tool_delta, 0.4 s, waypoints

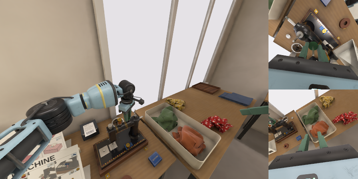R 415 214 252, -16 73 66, 97 1 23, 30. L -41 413 428, 0 100 0, -46 0 -89, 30. Base. Camera 1464, 0 45 89, 100 0 0

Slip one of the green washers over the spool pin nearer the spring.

R500500500 L500500500500500500515 B500500500
